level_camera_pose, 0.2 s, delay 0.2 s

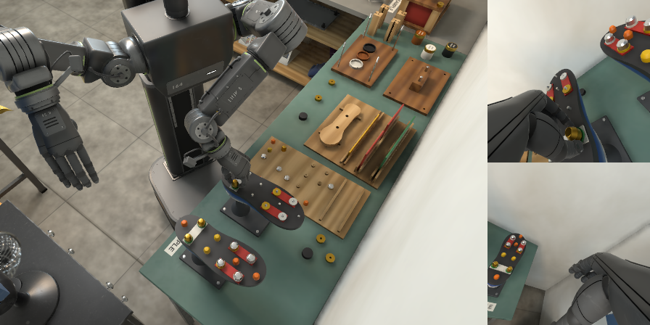R -285 539 362, 0 100 0, 52 0 -85, 81, tips 13 -10 103, 18 89 104, 3 90 105, -11 90 102, -24 88 86. L -9 816 478, -1 100 1, -91 -1 42, 8, tips 12 -24 105, 13 -54 105, 6 -36 62, -8 -34 55, -18 -32 50. Base. Camera 1015, 1 83 55, 100 -2 0
R429635340500600500552500415081t500500500i500500500m500500500r500500500l500500500 L498704369499600501409499542008t500500500i500500500m500500500r500500500l500500500 B500500500

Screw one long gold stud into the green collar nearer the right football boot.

L498704369500600500403500524000t501494498i501506499
